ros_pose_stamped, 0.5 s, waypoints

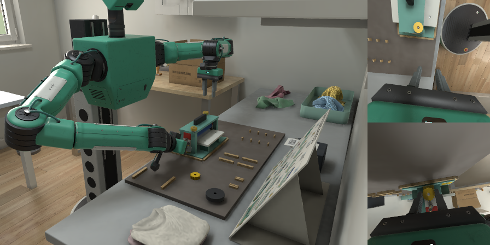R 482 -131 54, 1 87 -50, -100 1 0, 31. L 422 197 185, -1 0 -100, -100 8 1, 36. Base. Camera 999 -1008 546, -48 80 -36, 86 51 1
right_pose: {position: {x: 0.4821, y: -0.1305, z: 0.0539}, orientation: {x: -0.609, y: 0.616, z: 0.352, w: 0.355}}
right_gripper: {position: 0.0313}
left_pose: {position: {x: 0.4221, y: 0.1968, z: 0.1852}, orientation: {x: 0.677, y: -0.736, z: -0.001, w: 0.003}}
left_gripper: {position: 0.0361}
base: {forward: 0.0000, left: 0.0000, turn_left: 0.000}

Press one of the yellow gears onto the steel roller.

right_pose: {position: {x: 0.4819, y: -0.1270, z: 0.0543}, orientation: {x: -0.609, y: 0.616, z: 0.352, w: 0.355}}
right_gripper: {position: 0.0453}
left_pose: {position: {x: 0.4221, y: 0.1964, z: 0.1852}, orientation: {x: 0.677, y: -0.736, z: -0.002, w: 0.002}}
base: {forward: 0.0000, left: -0.0002, turn_left: -0.001}
